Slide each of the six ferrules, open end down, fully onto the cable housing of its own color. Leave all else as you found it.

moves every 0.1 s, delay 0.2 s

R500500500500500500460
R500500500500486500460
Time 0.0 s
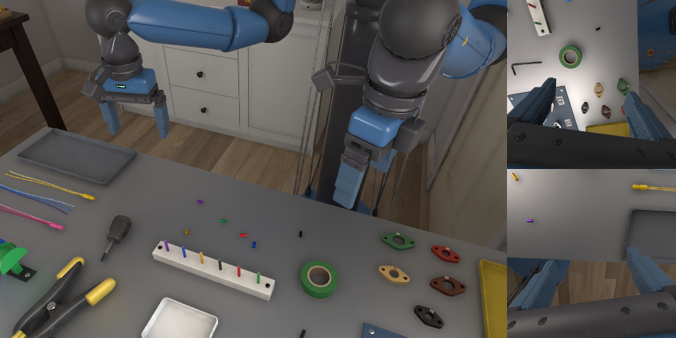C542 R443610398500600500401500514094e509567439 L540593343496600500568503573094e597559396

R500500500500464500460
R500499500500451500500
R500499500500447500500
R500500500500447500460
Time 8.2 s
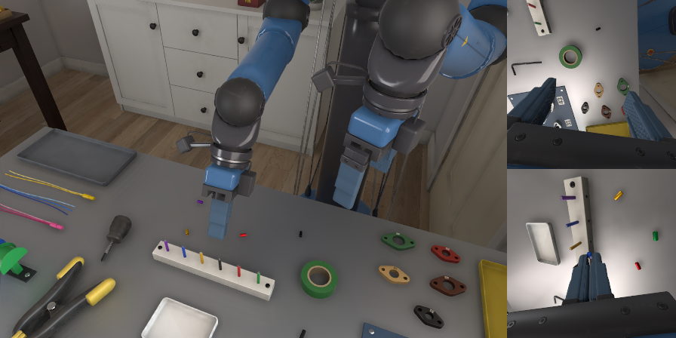C542 R484628346481590460520543588005e518567446 L540593343496600500568503573094e597559396

R492500499506486510500
R493500500506486510500
R493500500506486511500
R493499499506486511500
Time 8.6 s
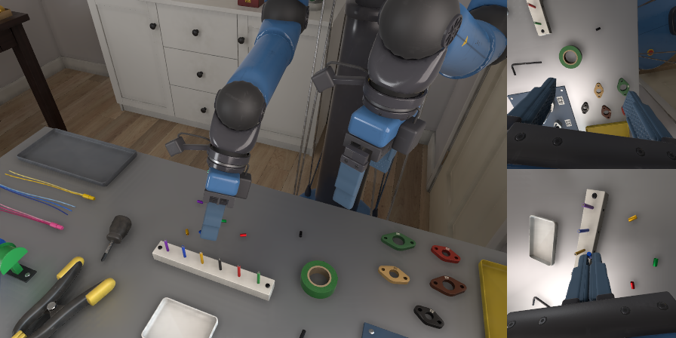C542 R480628346475590464493535593005e517567443 L540593343496600500568503573094e597559396

R494499499506486511500
R494500499506486511500
R494500499506486511500
R495500499506486511500
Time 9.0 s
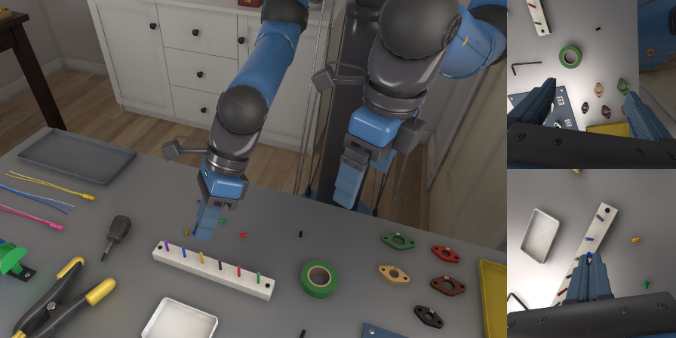C542 R477628345467588466467523592005e517567442 L540593343496600500568503573094e597559396

R496500500506486511500
R497499500505488509500
R498499500504490507500
hold
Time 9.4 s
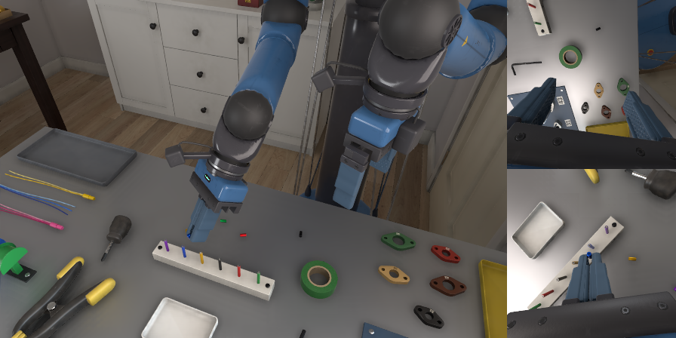C542 R475628345460585466445507583005e517567442 L540593343496600500568503573094e597559396

R499500500501499501500
hold
R500500500500500500500
R500500500
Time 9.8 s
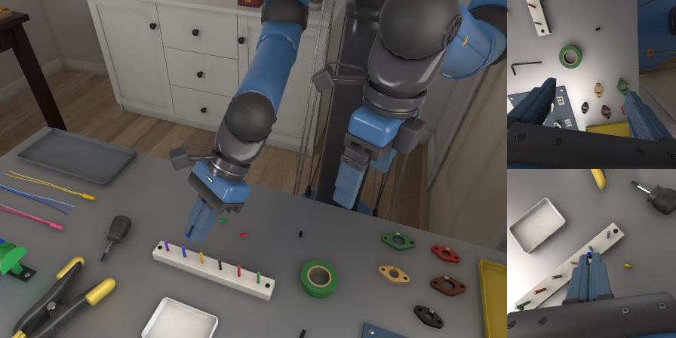C542 R474628345457584466438500578005e517567442 L540593343496600500568503573094e597559396

R497501498
R493502495
R493503495
R496504497
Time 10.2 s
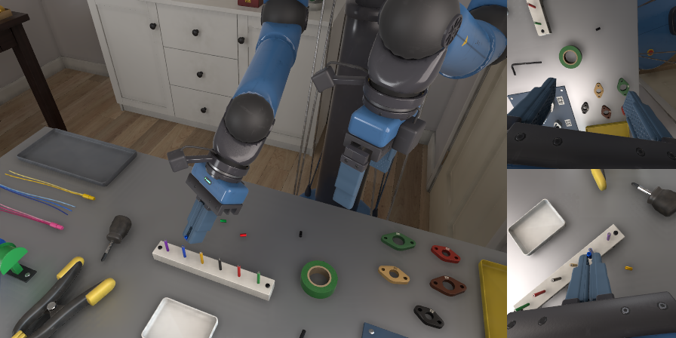C542 R473628344457584466438500578005e517567441 L540593343496600500568503573094e597559396

R499503498
R500502499
R500502501
R500502501
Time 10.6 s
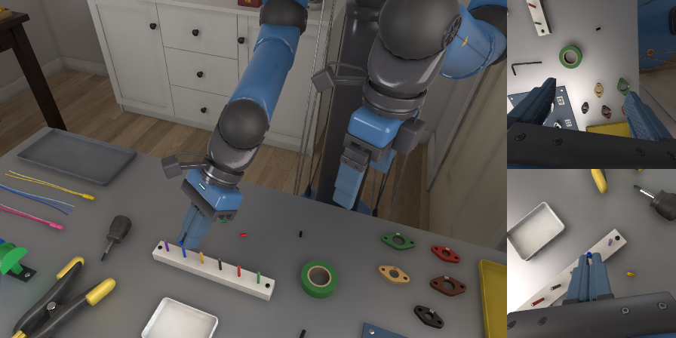C542 R472630343457584466438500578005e516567439 L540593343496600500568503573094e597559396

R500502501498500502500
R500502500496500505500
R500502500494500508500
R500502500493500509500
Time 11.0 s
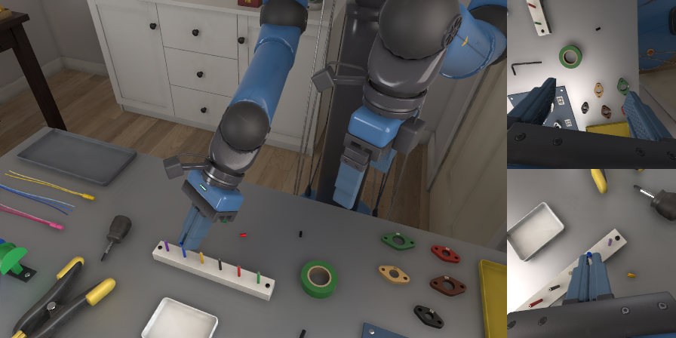C542 R471630343455582464438500578005e517567440 L540593343496600500568503573094e597559396

R500502500494500508500
R500502500495500506500
hold
R501501500
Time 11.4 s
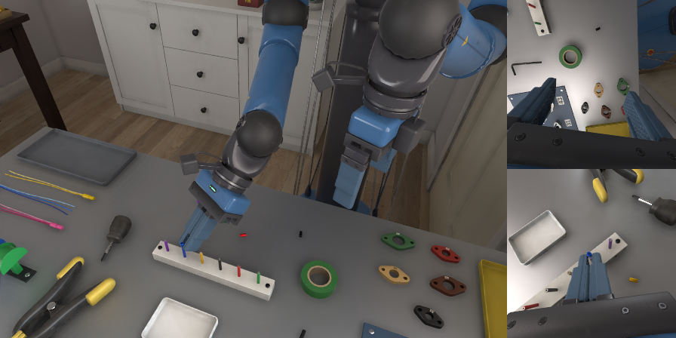C542 R471631343446572457438500578005e518567443 L540593343496600500568503573094e597559396

hold
hold
hold
R500502500500500500505
R500503500
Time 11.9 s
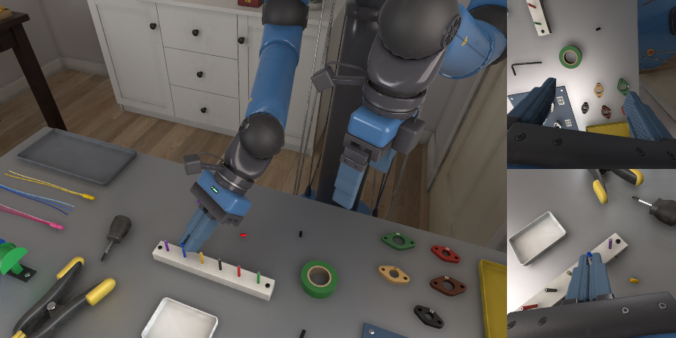C542 R471632343445571456438500578005e518567444 L540593343496600500568503573094e597559396

R500504500
R500504500
R500504500
R500503500
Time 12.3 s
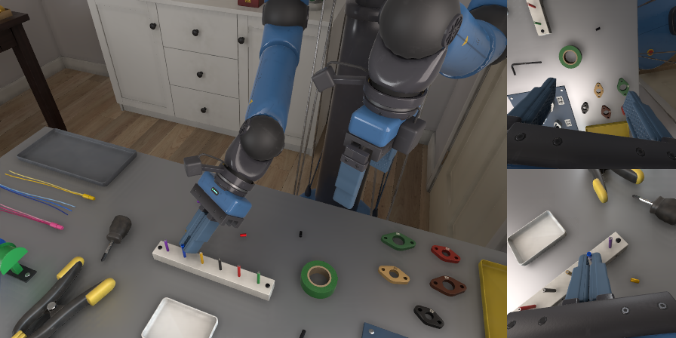C542 R471633343444570456438500578005e518567444 L540593343496600500568503573094e597559396

hold
hold
R500502500501499499511
hold
R500502500500500500500
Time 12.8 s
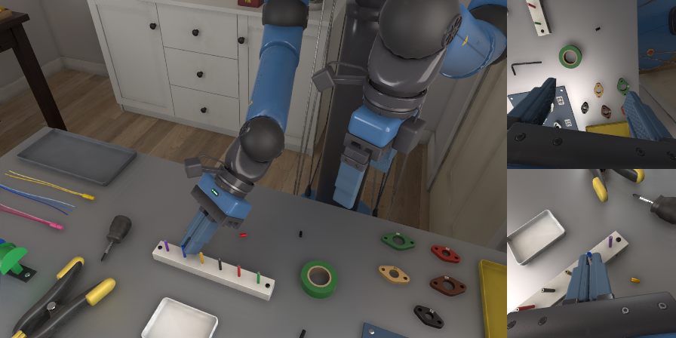C542 R471633343444570456438500578005e518567443 L540593343496600500568503573094e597559396

hold
hold
hold
hold
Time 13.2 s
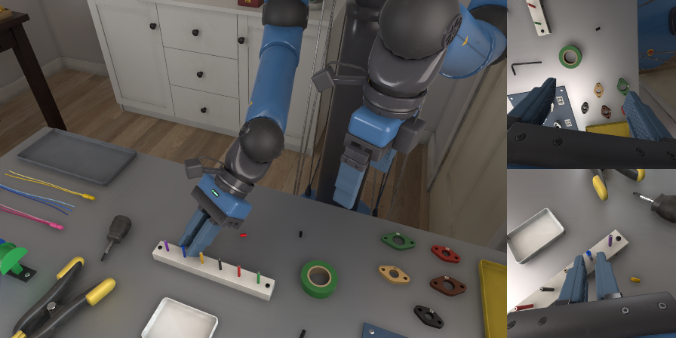C542 R471634343445570456438500578016e518567443 L540593343496600500568503573094e597559396

hold
hold
R504493503 L501497497496499503500
R508488506501500499504 L502493494492497506500
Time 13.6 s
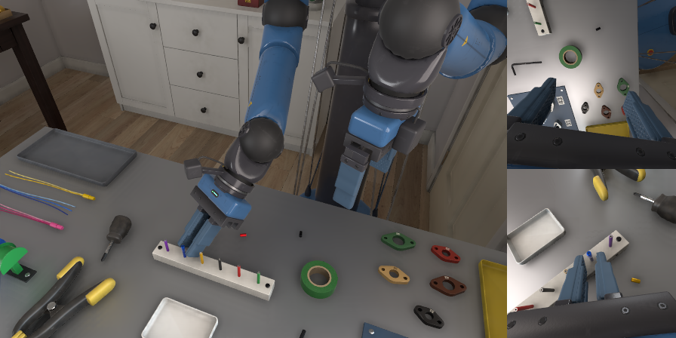C542 R471634343445571456437500578016e518567443 L540593343496600500568503573094e597559396

R510492507504498497500 L504487489490496508500
R510497505508496495500 L506481483488496509500
R513500505512495493500 L506476478487496510500
R516500504514494491500 L506474475487496510500
